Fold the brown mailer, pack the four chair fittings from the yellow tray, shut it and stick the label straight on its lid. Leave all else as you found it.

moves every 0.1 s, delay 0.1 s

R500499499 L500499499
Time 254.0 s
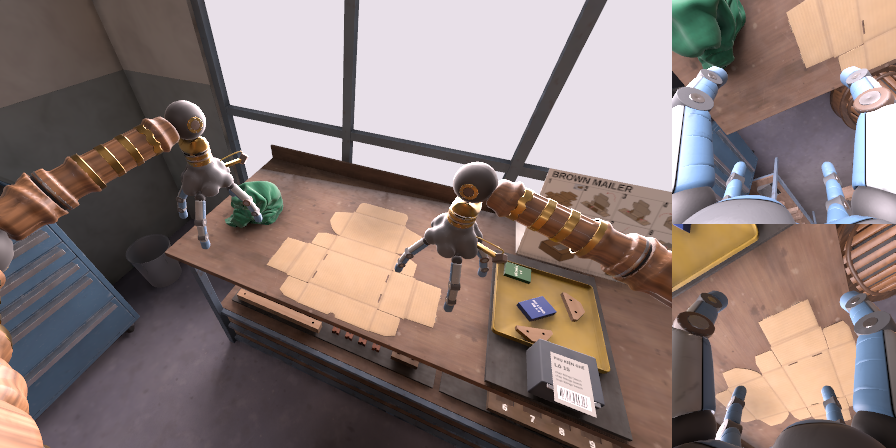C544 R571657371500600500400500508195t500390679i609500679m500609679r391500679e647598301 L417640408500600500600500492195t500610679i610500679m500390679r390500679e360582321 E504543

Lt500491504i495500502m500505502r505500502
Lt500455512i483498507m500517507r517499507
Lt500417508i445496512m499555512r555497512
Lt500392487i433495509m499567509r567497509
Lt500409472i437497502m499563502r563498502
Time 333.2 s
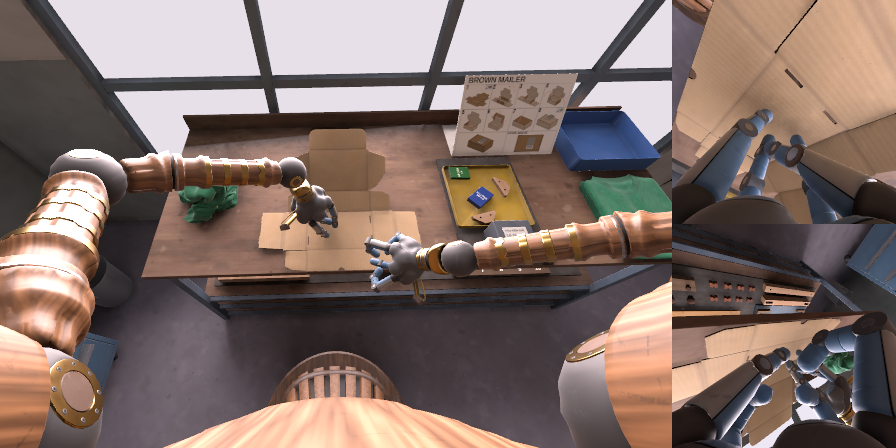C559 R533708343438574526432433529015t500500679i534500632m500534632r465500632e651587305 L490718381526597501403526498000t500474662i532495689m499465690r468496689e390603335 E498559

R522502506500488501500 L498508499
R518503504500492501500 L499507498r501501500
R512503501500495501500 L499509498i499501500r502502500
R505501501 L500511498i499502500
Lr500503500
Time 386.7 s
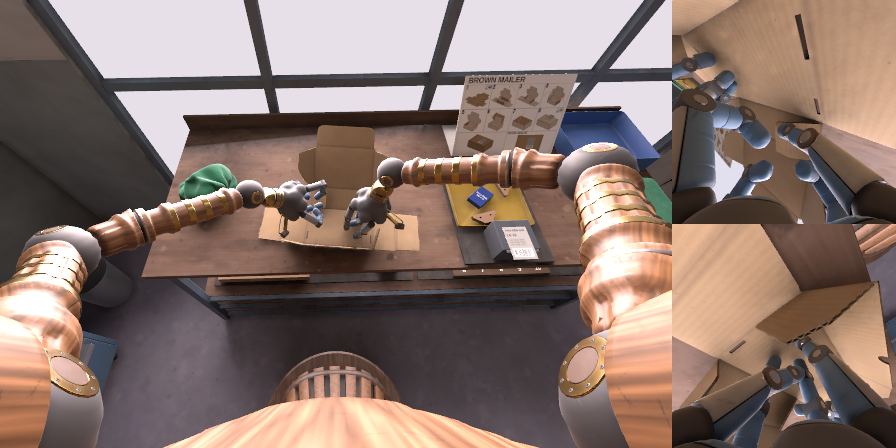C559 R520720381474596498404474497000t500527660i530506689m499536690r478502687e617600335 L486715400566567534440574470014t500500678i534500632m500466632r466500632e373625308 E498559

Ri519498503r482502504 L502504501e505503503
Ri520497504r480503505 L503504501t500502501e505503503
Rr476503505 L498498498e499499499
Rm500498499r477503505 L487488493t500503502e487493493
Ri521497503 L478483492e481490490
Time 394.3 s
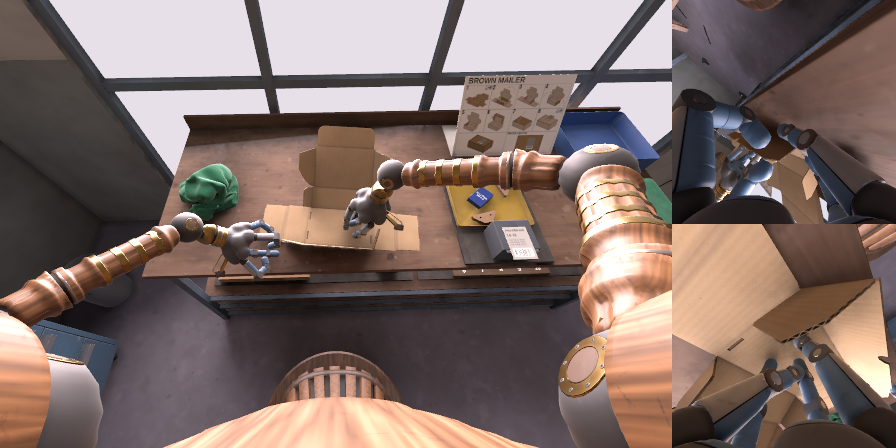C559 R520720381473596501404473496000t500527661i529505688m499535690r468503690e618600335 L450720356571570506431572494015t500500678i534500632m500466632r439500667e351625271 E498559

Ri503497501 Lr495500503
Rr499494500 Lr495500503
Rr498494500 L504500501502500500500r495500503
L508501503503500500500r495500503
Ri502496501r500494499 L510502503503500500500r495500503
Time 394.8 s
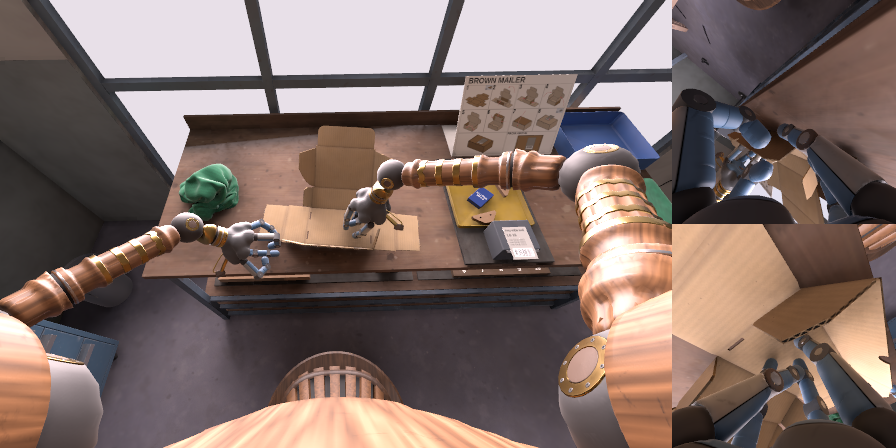C559 R520720381473596501404473496000t500527661i529505688m499535690r468503690e618600335 L451720356572569507431572495015t500500678i534500632m500466632r431500672e352626271 E498559

L510502503503500500500r495500502
Ri503496501 L510501503503499500500r495500502
Ri505496502r502494499 L509501504r494500502e503500507
Ri506496502 L508501504500500501500r494500502e503499511
Ri507496502r506494499 L508501505499500501500r494500502e505502511
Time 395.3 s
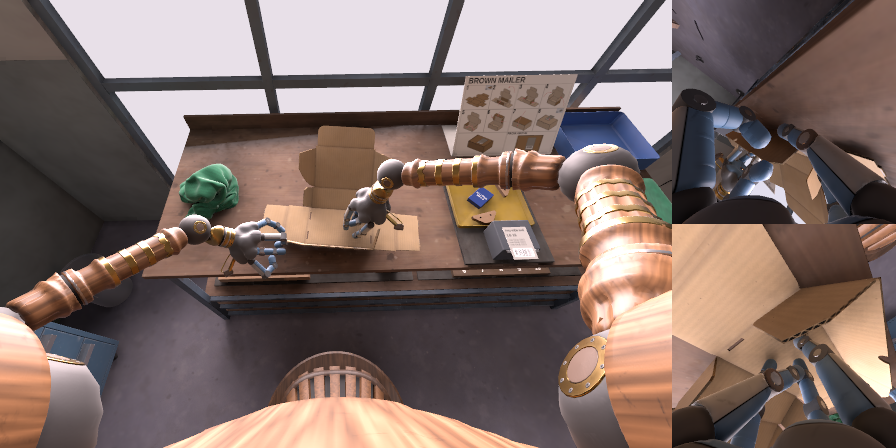C559 R520720381473596500404473496000t500527661i528505689m499535690r466503689e617601335 L456721358571569510431572498015t500500678i534500632m500466632r422500676e354627274 E498559

Ri506496501r505494499 L509501506498500500500r494500502e506503512
Ri507496501r505494499 L507501506497500499500r494500501e507502514
Rr503494500 L503500506492500499500r494500501
Ri508496502 L501498506487500499500r494500501
Ri508496502r503494500 L499497508488500499500r494500501
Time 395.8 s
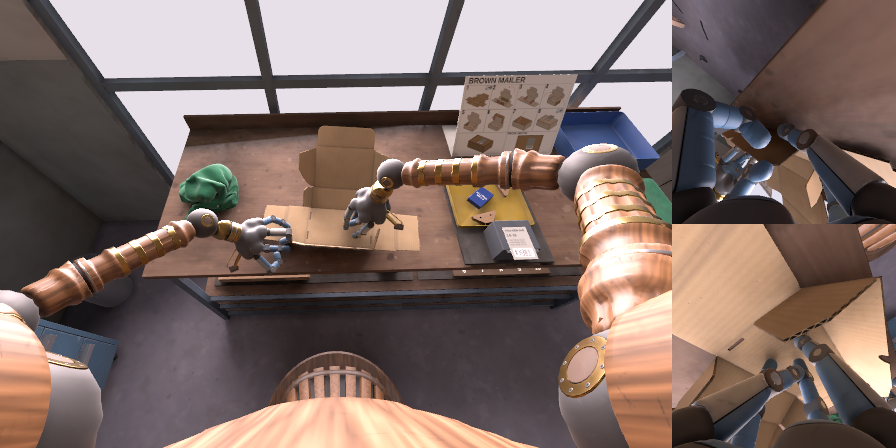C559 R520720381473596500404473496000t500527661i529505689m499535690r467503689e617601335 L459722361572569503431572491015t500500678i534500632m500466632r414499678e357627282 E498559

Ri509496502 L499497508492500500500r494504501
Ri510496502r502494500 L500497508494500500500r492508500
L501497508494500500500r489512499
L502498509494500500500r487512498
L502498509494500500500r485512497
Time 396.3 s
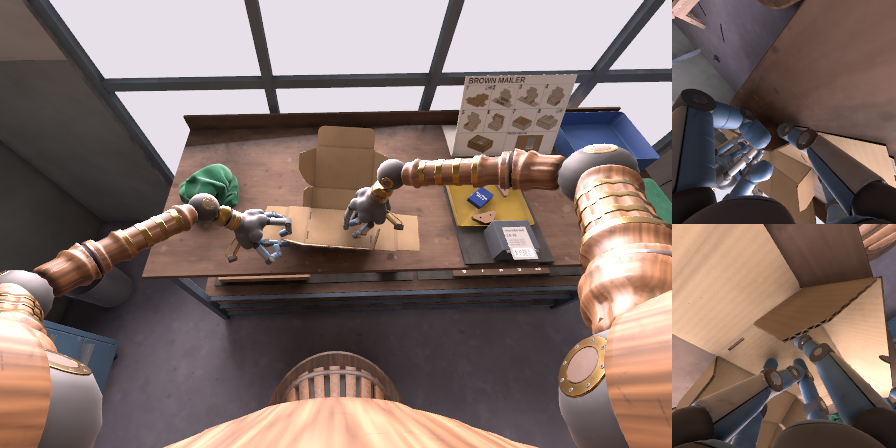C559 R520720381473596501404473496000t500527661i530505689m499535690r468503690e617601335 L459719366573568495432571482015t500500679i534500632m500466632r412498679e360626289 E498559

Rr501494500 L502499509494500500500r482512496
L503499509494500500500r482511495
Ri511496503r500494500 L504499508494499500500r483510496
Rr501494499 L504499507495499500500r485509496
Ri513496503 L503501505496500500500r490507498
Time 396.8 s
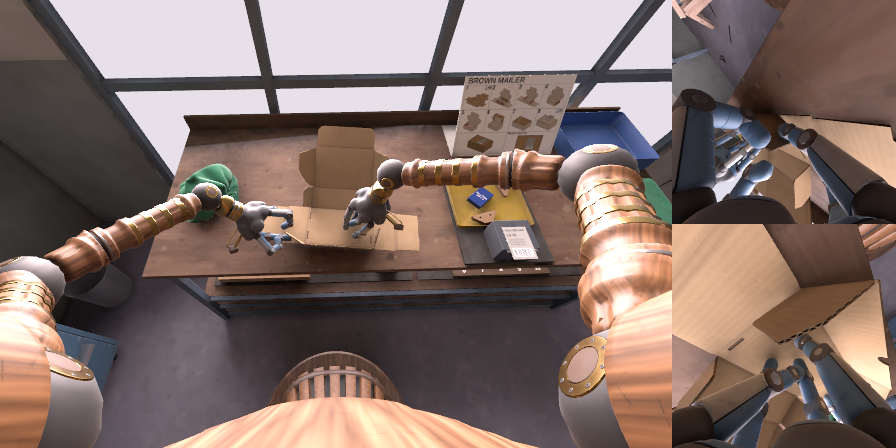C559 R520720382473596501404473496000t500527661i529505689m499535690r468503690e617601335 L460717370573567490433570477016t500501679i534500632m500466632r404502677e363626295 E498559

Ri513495503r500494500 Lr494504500
hold
hold
Ri514495503 L502499501505500501500e497497499
Ri512495502 L504496502512500502500
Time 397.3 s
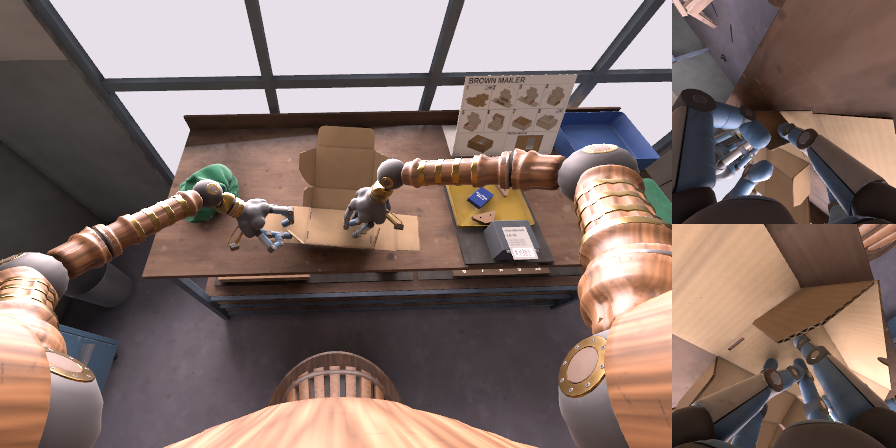C559 R520720381473596500404473496000t500527661i529505689m499535690r469503690e617600335 L461716371573568491432570477016t500501679i534500632m500466632r403503678e362625294 E498559

Ri511495502 L504492502515500501500r502495501
Ri507495501 L503490502515500501500
Ri516495502r498494500 L502493500510500501500
Ri517495502
Ri518495502
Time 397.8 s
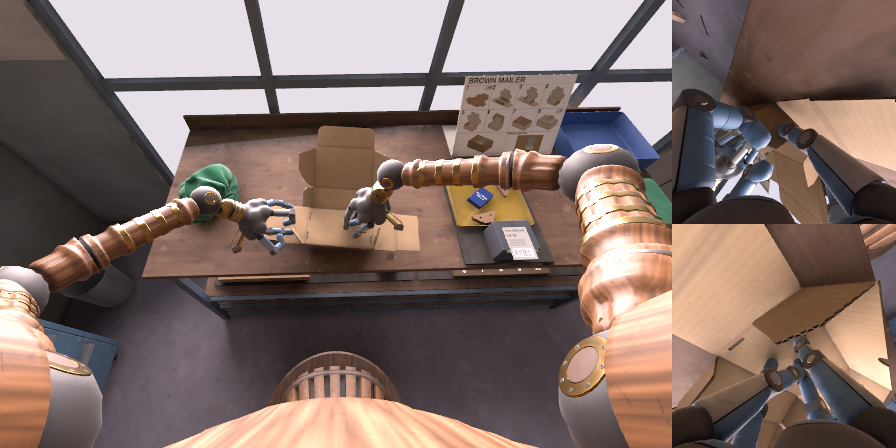C559 R520720381473596501404473496000t500527661i528505689m499535690r469504689e618601335 L462713372571570507431572494016t500502679i534500632m500466632r402500679e358624288 E498559

R501500500500500500500i519495502r499494500 L501500500500500500500
Ri519495502
Ri508496500r499499500
Ri508497499r500504500
Ri515498500r501504500
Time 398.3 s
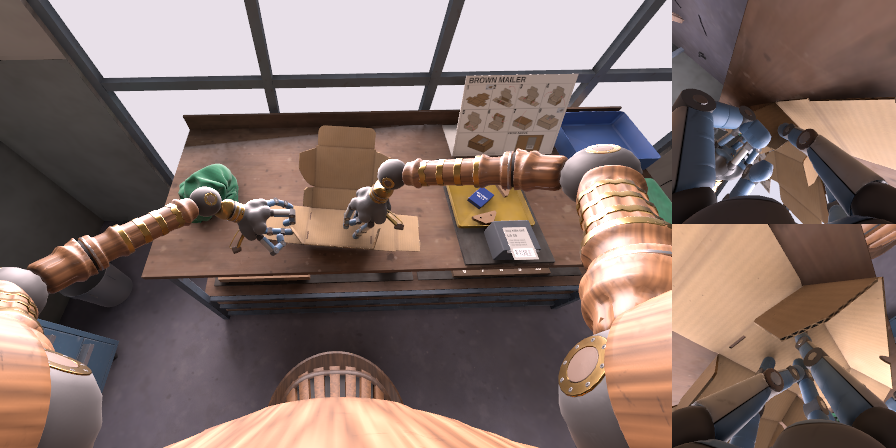C559 R520719381473596501404473496000t500527661i533504690m499535690r468498689e618600334 L462713372571570507431572494016t500501679i534500632m500466632r402500679e357624287 E498559

Ri511498499r501504500
R501503498i517498501
R501507496499499499500i510499501
R501510494498499498500
R501511493i508498502r499500500
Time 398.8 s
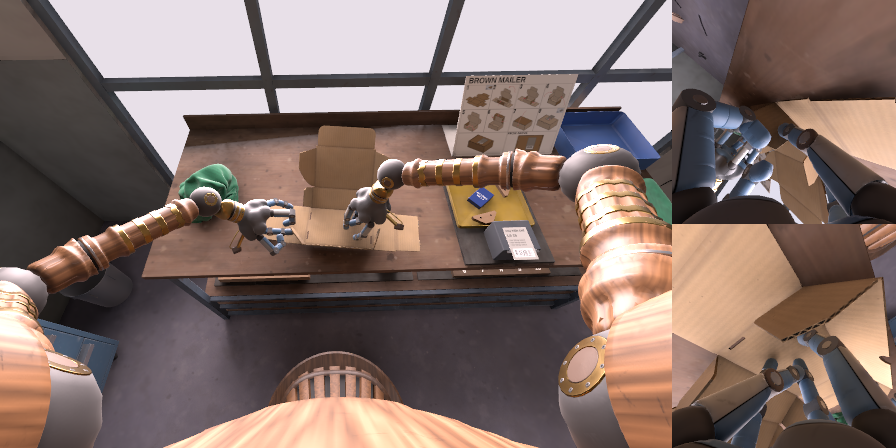C559 R520720381473596500404473496000t500527661i538505688m499535690r469504689e617601335 L462713372571570507431572494016t500501679i534500632m500466632r402500679e358624287 E498559

Ri507498502
Ri506497503r500498500
Ri506497503r502497500
Lr527500495
R499511496i506496502r503496500 Lr558500468
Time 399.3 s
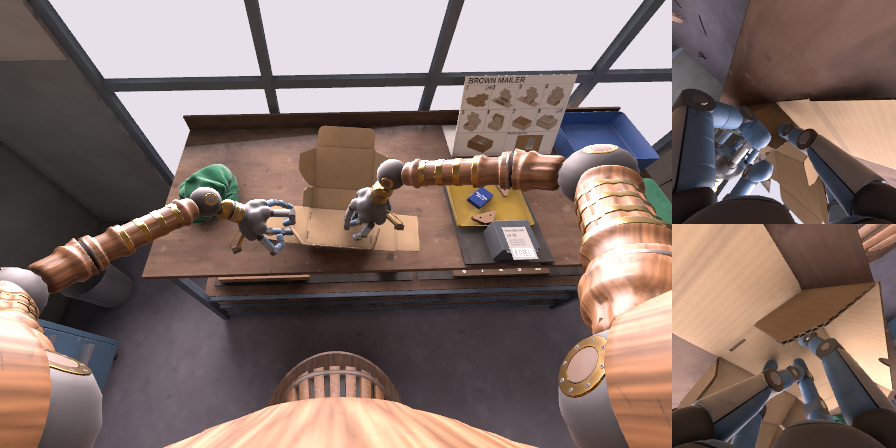C559 R521720381474596500404474496000t500527661i536506689m499535690r466506690e617601335 L462713372571570507431572494016t500501679i534500632m500466632r403500679e358625288 E498559

Ri506496502 Lt500498500r557500454
Ri505496502r503496500
Ri505496502r503496500 Lt500498499r510500480
Ri505496502r503495499 Lt500495497
Ri505496502 Lt500496497
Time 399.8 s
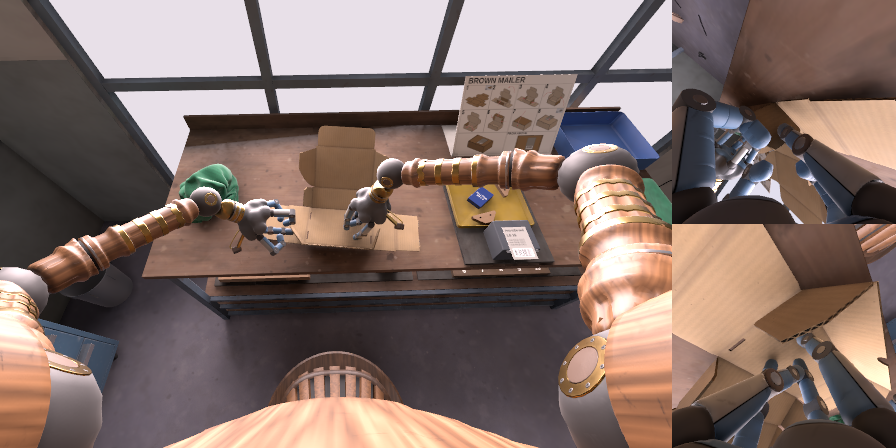C559 R520720381474597499404474496000t500527661i534506690m499535690r467505690e617601335 L462713372571570507431572494014t500500679i534500632m500466632r465500633e358625288 E498559

Rr511495497 Lt500501500
Rr498497500 Lt500502501
Ri509496502r493498501 L502499501t500502501
Ri511496502r489502502 L509498504t500502501
Ri510495502r487503502 L517498507
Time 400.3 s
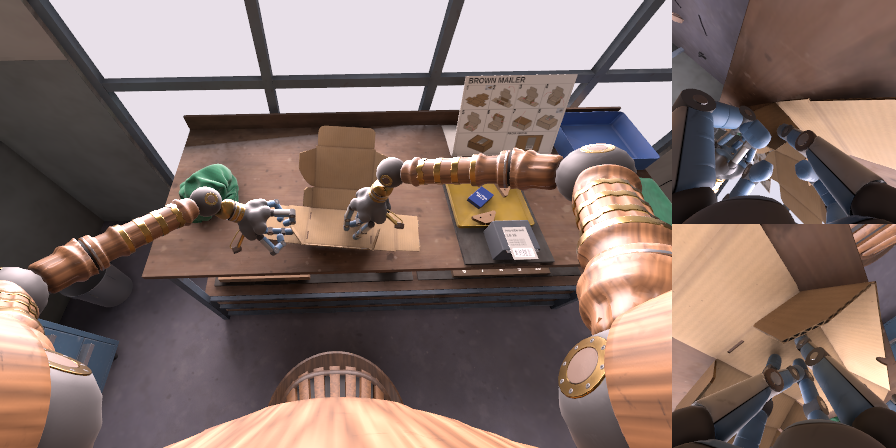C559 R520720381474596497404474496000t500527661i531506690m499535690r480500687e616601335 L462713373571570507431572494014t500500679i534500632m500466632r466500633e358625289 E498559

Rr486503502 L521498506
Rr485503502 L522500504500501500500
Ri511495502r485502502 L522502502500504500500e514503518
Rr484501501 L522504501500506500500e516503520
Ri512495501r484500501 L521505499500507500500e516504517
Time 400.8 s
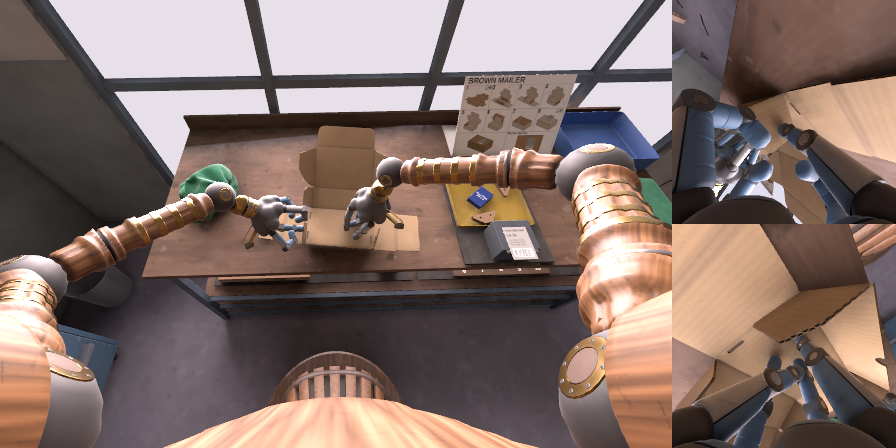C559 R520720381474597497404474496000t500527661i531506690m499535690r476504688e616601335 L474713375572570503430572497015t500501679i534500632m500466632r466500633e365626297 E498559

Ri512495501r484500501 L521506496500507500500t500499500e516506515
Ri511495501r489500500 L519506491500508500500e514505512
Ri512495501r488499502 L517507489500507500500e512505509
Ri513495501 L511505491501504500500e507503505
Ri514495501 L506503494501502500500t500501500e504502502
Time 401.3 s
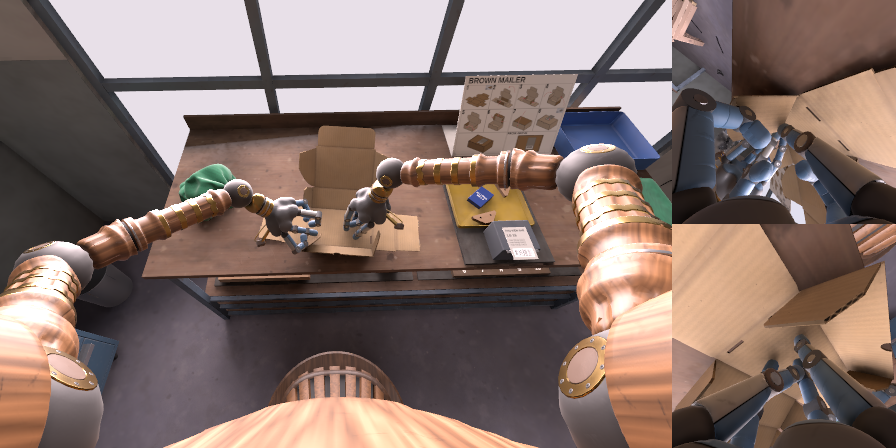C559 R520720380474596497404474496000t500527661i529506689m499535690r469505686e616601335 L483717372572569493431572506014t500500679i534500632m500466632r466500633e371628302 E498559

Ri514495501 L503502496500501500500
Ri515495501r491498503 L503503495500501500500
Ri517495501r493498503 L503503495500501500500
Ri514495500 L500501498500500500500
Ri521495502r493497503 L491495508500495500500t500499500
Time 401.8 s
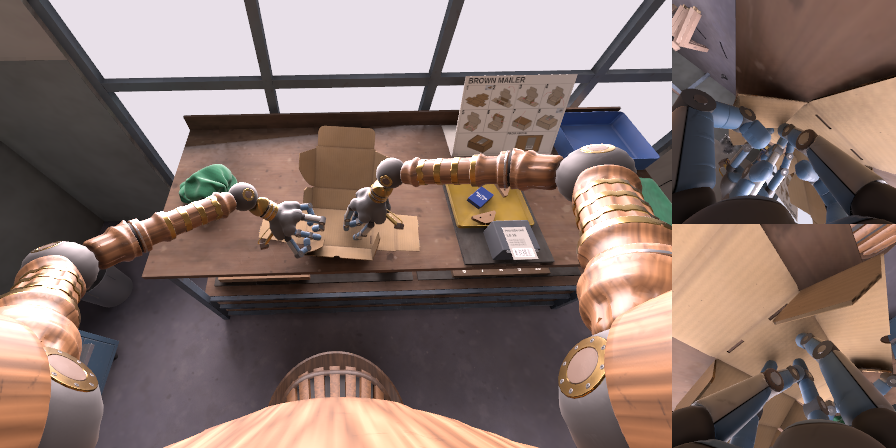C559 R520720381474596498404474496000t500527661i534505688m499535690r467505687e617601335 L485718369572569492431572508015t500501679i534500632m500466632r466500633e372629302 E498559

Ri512495502r493497503 L481489515500491500500
Ri510494503r493497503 L474488513500490500500
Ri509494503r494497503 L471490507500489500500e481492484
Ri508494503r493496503 L468492504500491500500e481492483
Rr494496502 L468493503500494500500e485494485
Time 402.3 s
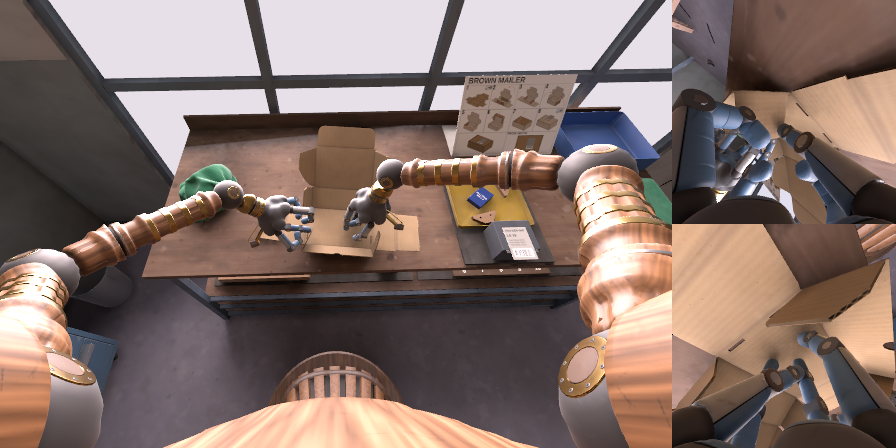C559 R520720381474596500404474496000t500527661i536505688m499535690r470504689e617601335 L473713375572570504431572496014t500500679i534500632m500466632r466500633e362625294 E498559

Ri508495503r489496503 L471490507500497500500
Ri508495503 L475486513500498501500
Ri507495503r489496503 L476484516500498501500
Rr492496502 L479486514500498501500
Ri511495502 L488492508
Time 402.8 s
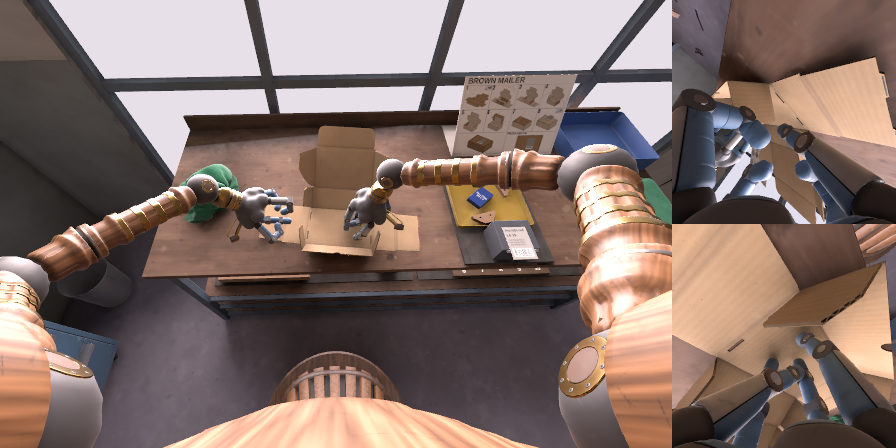C559 R520720381474596499404474496000t500527661i533505689m499535690r470504690e617601335 L457706382571570509430571492014t500500679i534500632m500466632r466500633e357621291 E498559

Ri508495502r487496502 L497497502
Rr489496502
Ri507495502r487496502
R500507498 L498500500
R499490499500503501500 L491500502500497501500e497496500
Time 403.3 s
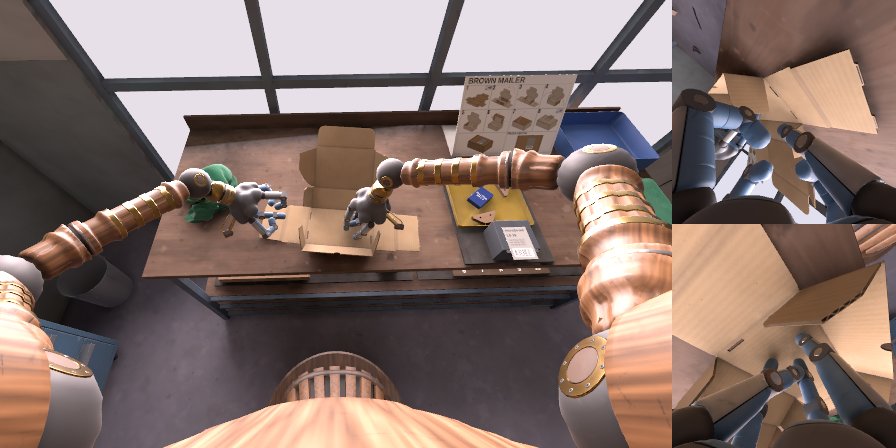C559 R520720381474596499404474496000t500527661i532505690m499535690r469504689e617601335 L455705383570570509430571492014t500500679i534500632m500466632r466500633e357620291 E498559

R499470501500506502500i508496501e511485499 L483499504500495501500e494494497
R501455503501507503500i498502499r501501500e516477498 L480497504500495500500
R507455501500507504500i494504499r508503499e521479493 L480497503500496500500
R521464499500505507500i494504499r509503498e531487481 L480497503500496501500
R535474498500503509500e539494470 L480498504500495501500
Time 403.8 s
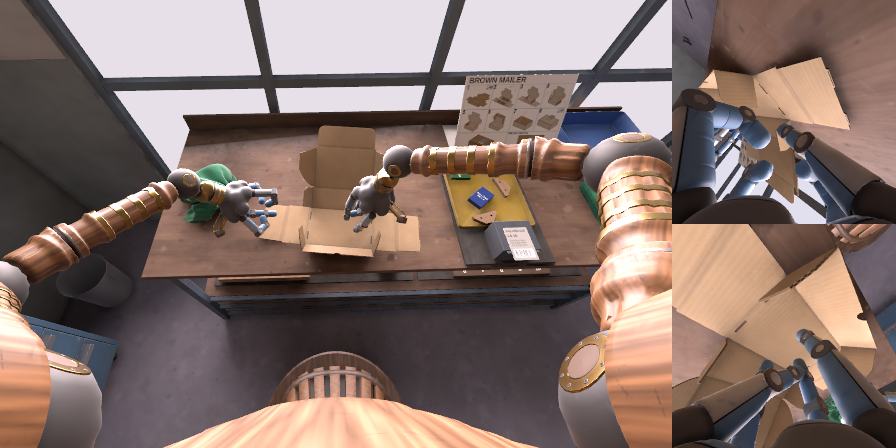C559 R522701381469595503405468506000t500527661i536504690m499535690r463503691e629591330 L446704385569571514430570486014t500500679i534500632m500466632r466500633e353617286 E498559

R544484497500501510500r503501499e541501462 L481499505500495501500
R547491496500500510500r501500500e539508457 L482499505500495500500
R547493495500500511500e535511455 L481499505500495500500
R546494495501500511500e530513455 L480499505500495501500
R547494495501500510500 L479498505500495501500
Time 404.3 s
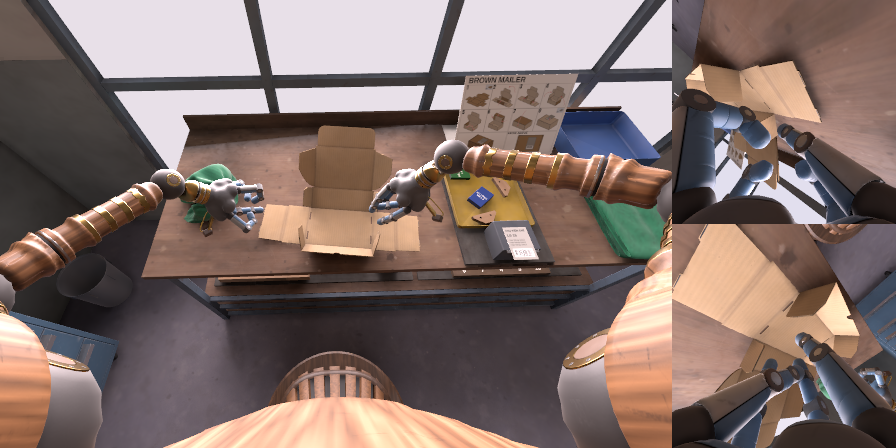C559 R545694379451587504413451508000t500527661i533505690m499535690r468503690e650593306 L434704388567572520432570479014t500500679i534500632m500466632r466500633e350616283 E498559

R542495496500500509500 L481499504500496500500
R524497498500500505500 L490500502500497500500
R507499499 L498500500
hold
hold
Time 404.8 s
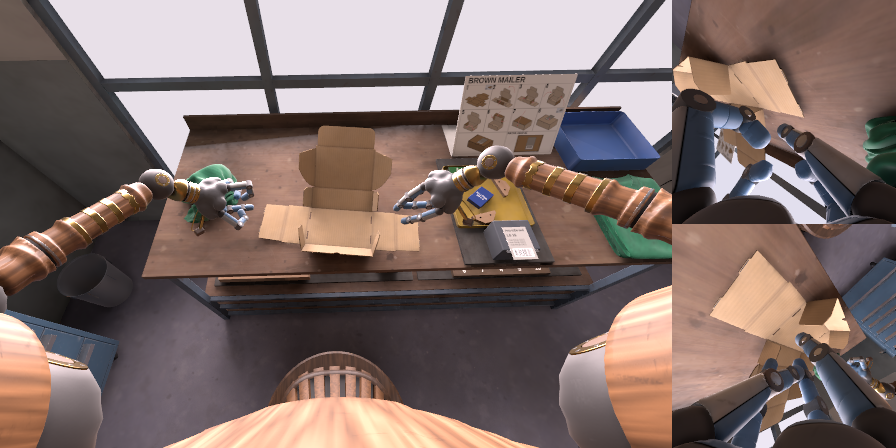C559 R559692379443582505418443507000t500527661i533505690m499535690r468503690e655598295 L427704391565572524432569475014t500500679i534500632m500466632r466500633e349617281 E498559

L500499499
hold
L500498498
hold
R500500499 L500499498
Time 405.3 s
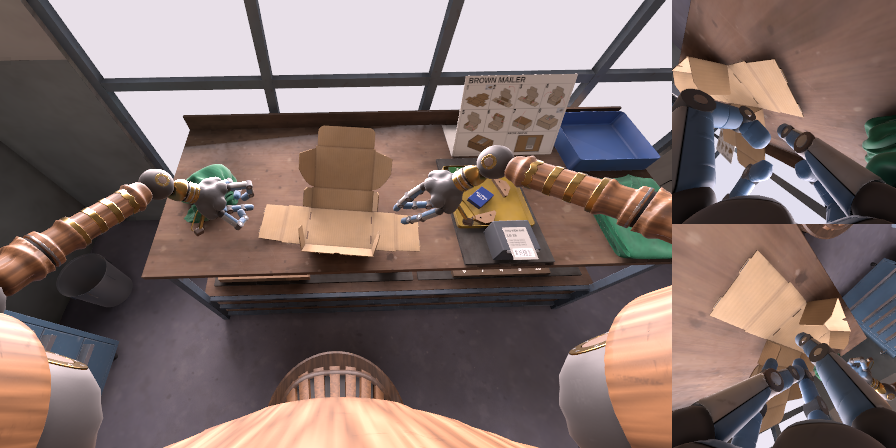C559 R559692379443582505418443507000t500527661i533505690m499535690r468503690e655598294 L427703390565572524432569475014t500500679i534500632m500466632r466500633e349616281 E498559

hold
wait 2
Rt500500501i498500498m500496498r500500499
Rt500493506i494498489m500489489r506499490
Rt500486510i491497469m501493469r504497468
Rt500475516i502496451m501498450r498497451
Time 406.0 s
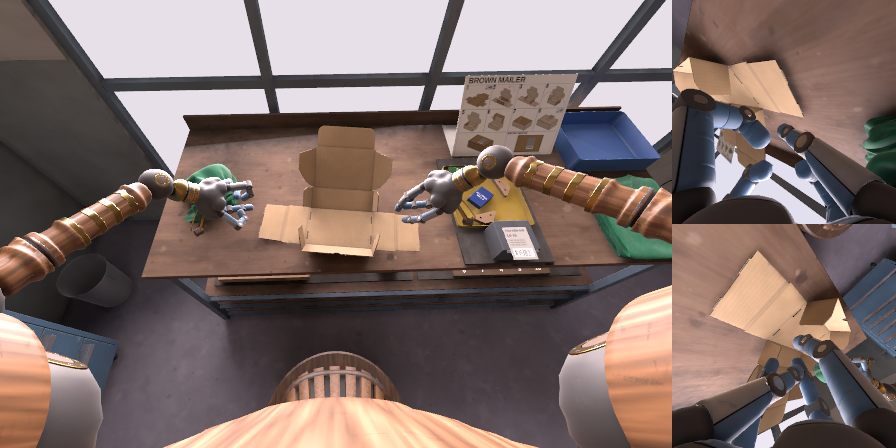C559 R559692379443582505418443507000t500524664i522503677m499529681r477502677e655598294 L427703390565572524432569475014t500500679i534500632m500466632r466500633e349616281 E498559

Rt500481513i511497459m501505453r491498458
Rt500481513i513498477m500499467r489499478
Rt500491504m500504488
Rt500494503i504500496m500503496r495500496
Ri502500496m500501496r497500496
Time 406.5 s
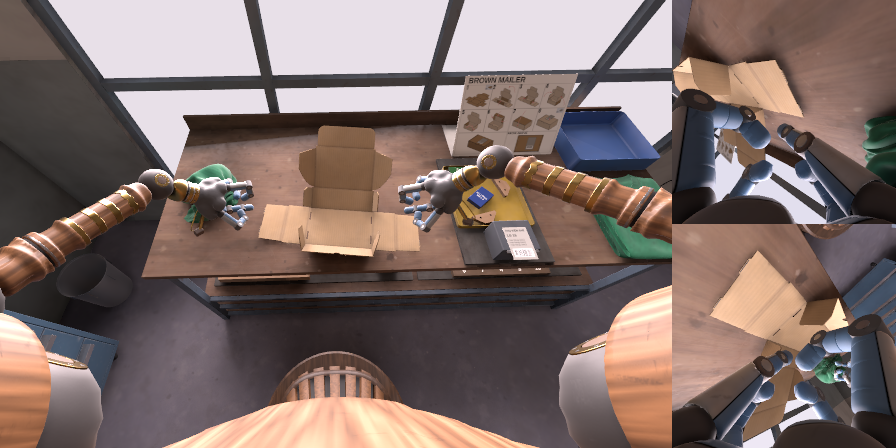C559 R559692379443582505418443507013t500501678i533500635m500533634r467500636e655598294 L427704390565572524432569475014t500500679i534500632m500466632r466500633e349616281 E498559

R508505498501504502500t500499501 L500504499
R521515496501511504500e507515474 L500511499
R529521495502516506500r500500499e509519463 L501515499
R531522495502517506500 L501515499
R530524494502517506500 L501516499
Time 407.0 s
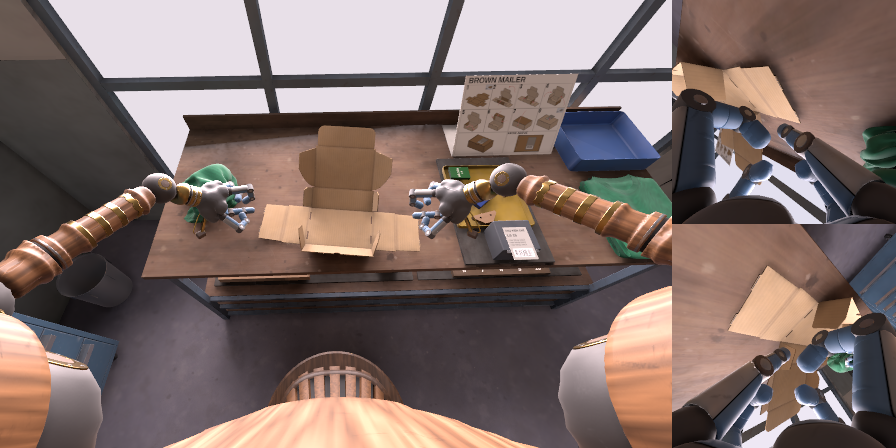C559 R570700378440577519426437522014t500500679i534500632m500534632r466500632e658605280 L427709390565572524433569475014t500500679i534500632m500466632r466500633e351620281 E498559

R530526495502517506500 L500517499e508508506
R524532496502514505500 L499516499e507506506
R516540497501510503500 L499516499
R508534499501506501500 L500512499
R502515499 L499505499
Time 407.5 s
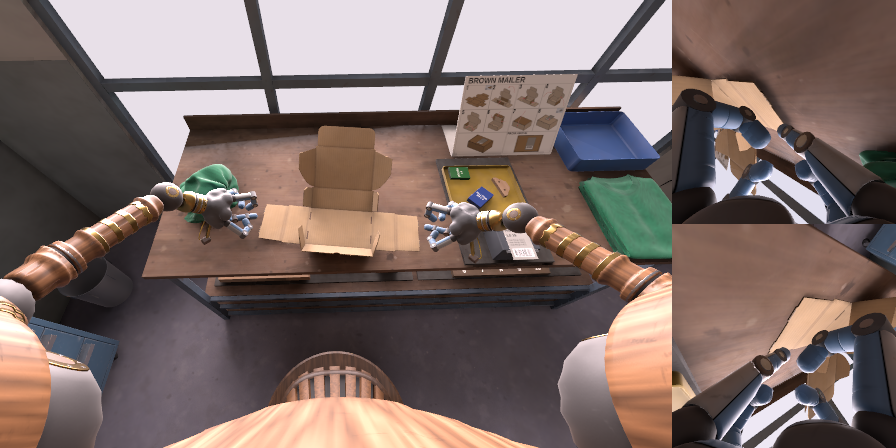C559 R581718377439572534438430536014t500500679i534500632m500534632r466500632e654622264 L427718390565572524433569475014t500500679i534500632m500466632r466500633e355625282 E498559

Re501498504
hold
L500499499
R500503499 L501502500
R499508498 L503506500500501500500
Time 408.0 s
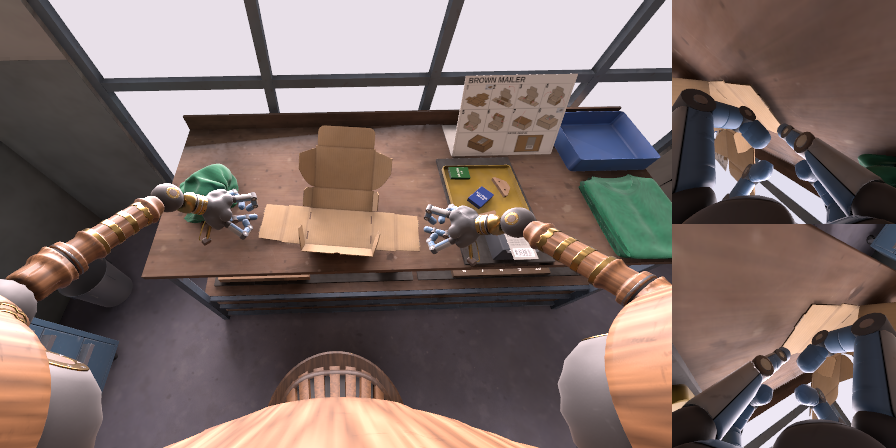C559 R581719377440572535438431536014t500500679i534500632m500534632r466500632e654621264 L427719391565572524432569475014t500500679i534500632m500466632r466500633e355625282 E498559

R499510498 L503508499
R500508499 L501506499
R500505499 L500504499
R500503499 L500502499
R498501499 L501501499
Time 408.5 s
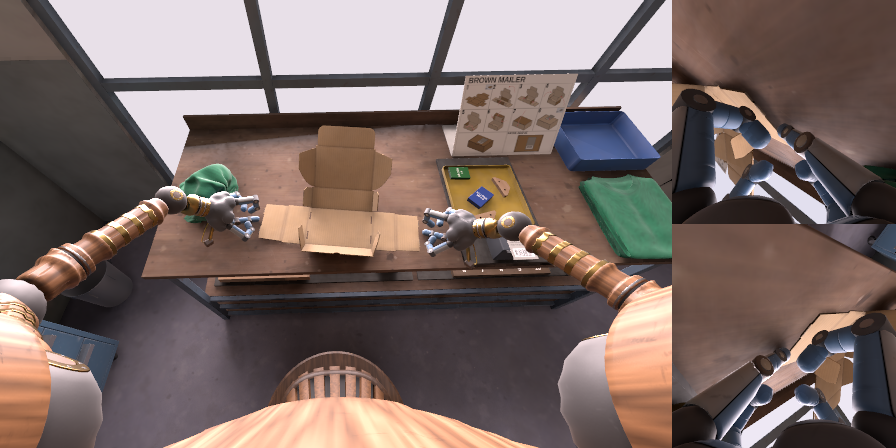C559 R581724376440572535438430536013t500501678i534500632m500534632r466500632e652624264 L428722390565572523432569476014t500500679i534500632m500466632r466500633e357627283 E498559

R496500500 L503500499
R493500500t500498500 L507500499
R490499500 L510500499
R488499500t500498501e499498509 L511500498e502498505
R488499500t500499501e499498509 L511500498
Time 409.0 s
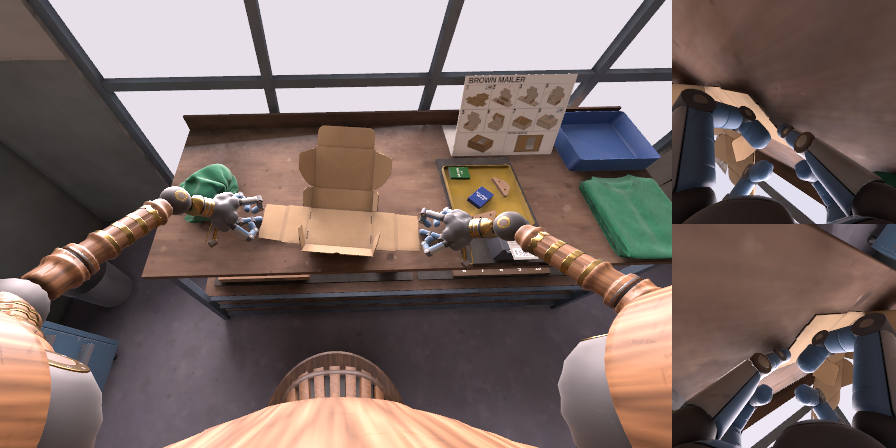C559 R577724377440572535438431536014t500500678i534500632m500534632r466500632e652624266 L432723390565572523432569475015t500500679i534500632m500466632r466500633e357627284 E498559

R490500499e498500507 L509499498t500501500
Rt500499500 Lt500498498
Rt500501500 Lt500498498
Lt500495497
Rt500501500 Lt500497498
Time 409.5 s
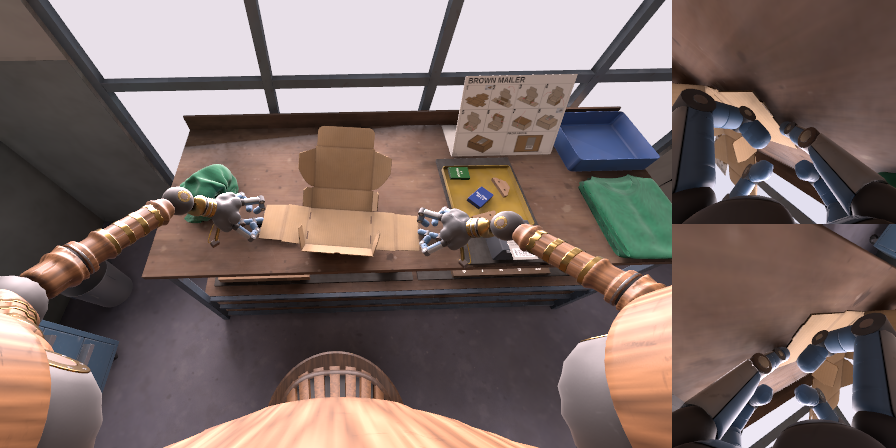C559 R576724377441572535437431536015t500499679i534500632m500534632r466500632e652623267 L433723390565573524432569475019t500504680i534500632m500466632r466500633e357627284 E498559

R493501499 Lt500497499
Rt500499500 Lt500497499
hold
Lt500494497
Rt500499500
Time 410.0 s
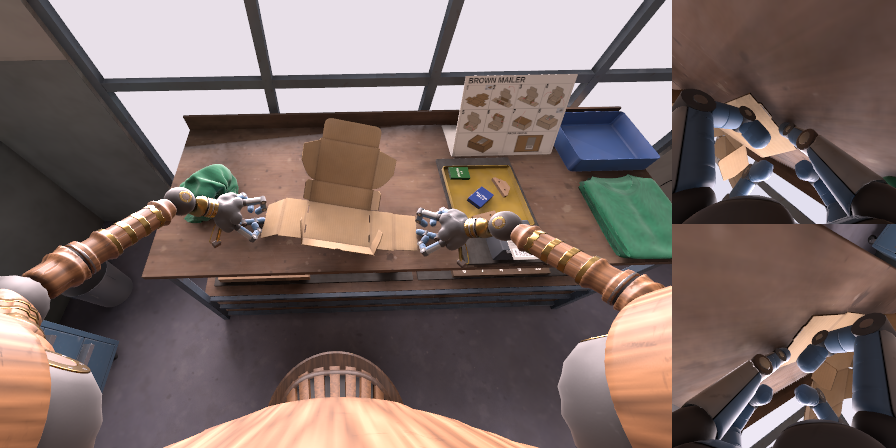C559 R575724377440572535438431536014t500500679i534500632m500534632r466500632e652623267 L434723390565572523432569475016t500502680i534500632m500466632r466500633e358627284 E498559

Lt500495497
hold
hold
Rt500501500 Lt500499500
R498500499500500499500 L501499499500500501500
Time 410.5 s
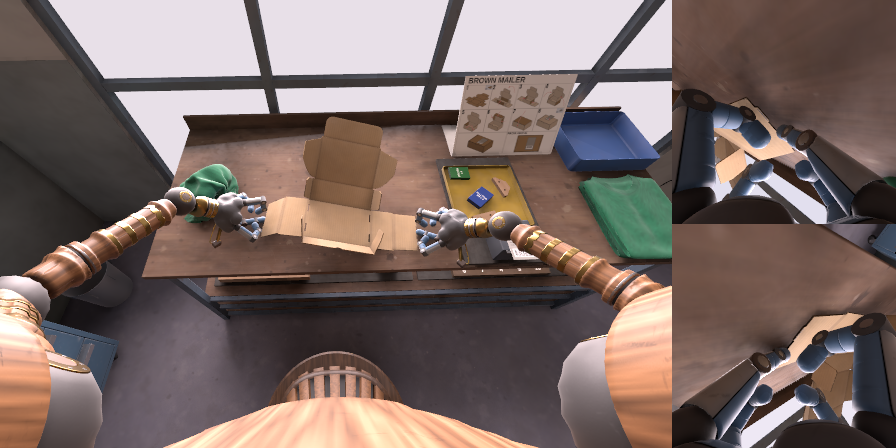C559 R575724377440572535438431536014t500500678i534500632m500534632r466500632e652623267 L434723390565572523432569475013t500498678i534500632m500466632r466500633e358627284 E498559

R497497499499500497500t500500501 L502498499500500503500
R497494499499500494500 L503497499501500506500t500499500
R496492499500500492500 L503495499501500508500
R496491499500500491500t500499500e508473525 L503493499501500509500t500499500
R495490499499500490500t500501499 L504493498501500510500t500494496
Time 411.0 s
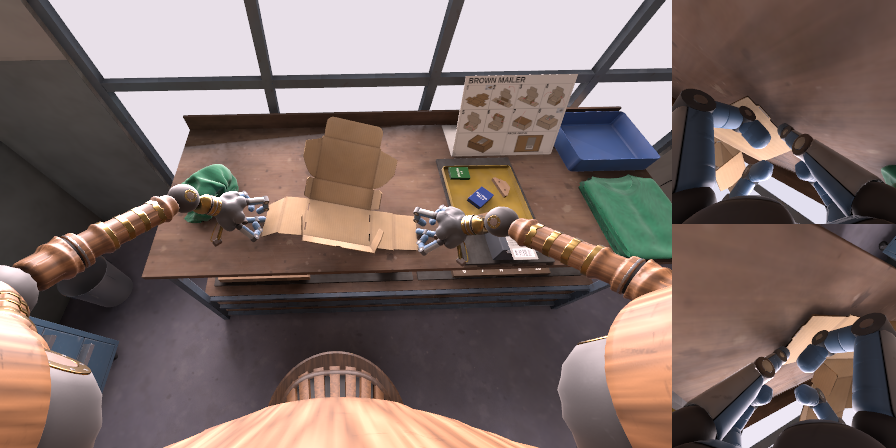C559 R574721377449579534430439537017t500498680i534500632m500534632r466500632e656613275 L435721390556579524424561476015t500500679i534500632m500466632r466500633e354619288 E498559

R495490499499500490500t500500499 L505492498501500511500
R494491499499500490500t500503498 L505492498501501510500t500496497e498473524
R494491500499500490500t500504497e497493516 L505492498500501509500t500501500
R494491500499500491500t500505497 L505492499501500509500t500502501
R495492500499500492500t500505498 L505494499501500508500t500501500
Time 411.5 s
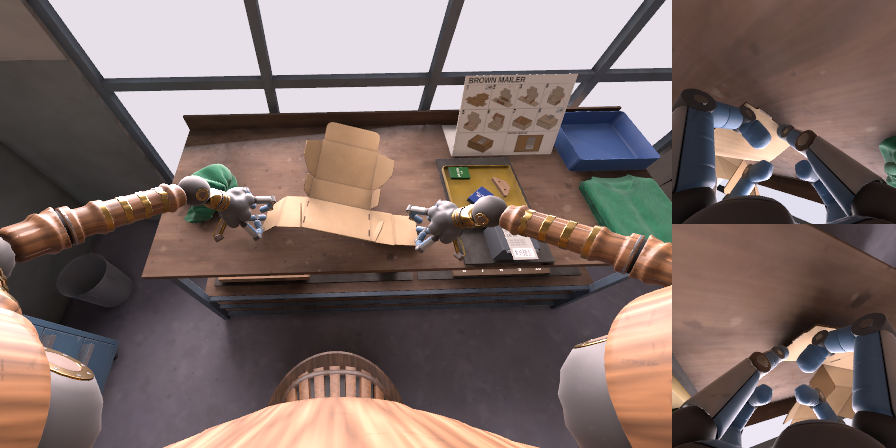C559 R573717377465588532420454538018t500497680i534500632m500534632r466500632e656607282 L436718389541588525414546477015t500501679i534500632m500466632r466500633e352606298 E498559

R496495500t500504498 L503496499
Rt500505497
Rt500506496
Rt500507497
Rt500506497 Lt500497499
